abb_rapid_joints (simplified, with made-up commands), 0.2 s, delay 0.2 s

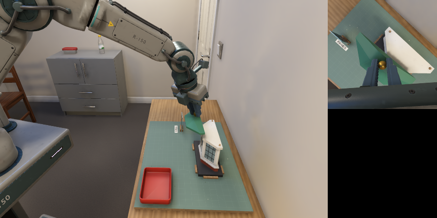R joints -15 39 18 83 -3 39 -32, 632 326 200, 23 29 -93, 87 -49 6, 15. Torso joints 587. Camera 687 -264 554, -24 83 -51, 96 27 -1
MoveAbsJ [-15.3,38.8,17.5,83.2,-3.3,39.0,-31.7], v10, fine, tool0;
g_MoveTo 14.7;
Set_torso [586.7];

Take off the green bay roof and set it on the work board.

MoveAbsJ [-15.3,42.0,20.1,91.1,-4.3,32.7,-36.2], v300, fine, tool0;
g_MoveTo 0.0;
